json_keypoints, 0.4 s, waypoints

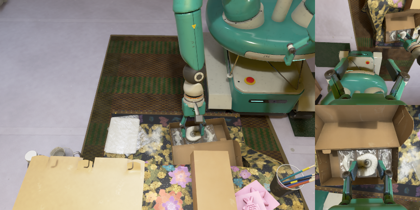R 493 -343 48, 34 5 -94, 15 -99 0, 52. L 470 -70 363, 0 0 -100, 0 -100 0, 96. Camera 996 -440 834, -62 -3 -78, -4 100 -1
{"right": {"points": [453.2, -349.3, 160.8, 487.9, -307.6, 47.8, 499.0, -379.2, 48.0]}, "left": {"points": [469.9, -69.6, 483.1, 469.7, -127.6, 363.1, 469.8, -11.6, 363.2]}}

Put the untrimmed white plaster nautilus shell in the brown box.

{"right": {"points": [452.6, -350.1, 153.9, 486.1, -295.4, 41.3, 501.0, -391.9, 41.2]}, "left": {"points": [469.8, -69.5, 483.2, 469.6, -127.5, 363.2, 469.7, -11.5, 363.2]}}
